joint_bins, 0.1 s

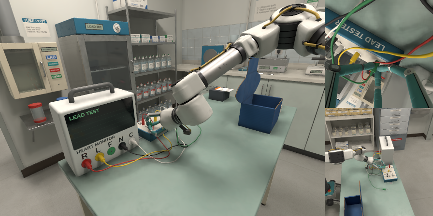R joints 128 34 -132 107 -143 57 -166, 776 -186 58, 86 -10 -50, 10 99 -4, 3, tips 0 -18 197, 1 1 199, -6 0 200. Torso joints 218. Base. Camera 291 231 387, 65 -67 -36, -73 -68 -4

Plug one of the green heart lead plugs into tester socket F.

130 128 128 128 130 128 127 74 128 128 128 128 128 128 128 128 128 128 128 128 128
